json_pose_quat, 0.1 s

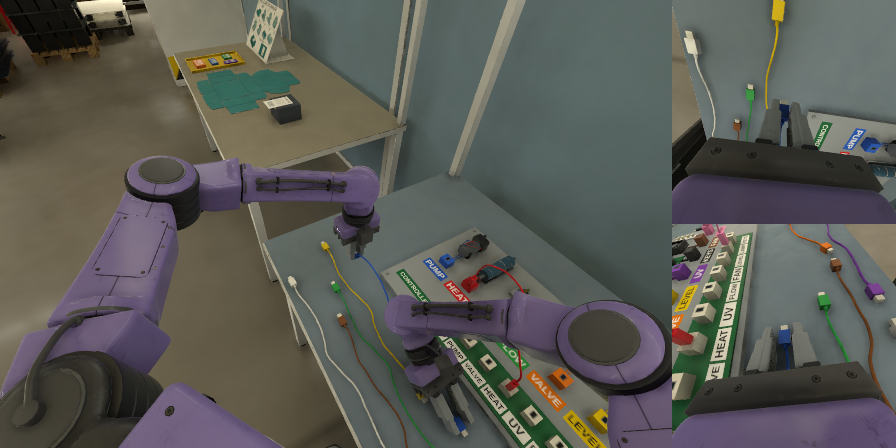R 329 -121 19, -49 -72 -49, -83 56 0, 26. L 553 198 97, 0 0 -100, 81 -59 0, 15. Base. Camera 122 36 692, 61 30 -73, 45 -89 0
{"right": {"position": [0.329, -0.121, 0.019], "rotation": [0.446, 0.406, -0.762, 0.237], "gripper": 0.026}, "left": {"position": [0.553, 0.198, 0.097], "rotation": [0.000, -0.891, -0.454, 0.000], "gripper": 0.015}, "base": [0.000, 0.000, 0.000]}

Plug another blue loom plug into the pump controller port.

{"right": {"position": [0.329, -0.121, 0.017], "rotation": [0.445, 0.406, -0.762, 0.237]}, "left": {"rotation": [0.001, -0.891, -0.454, -0.001], "gripper": 0.000}}
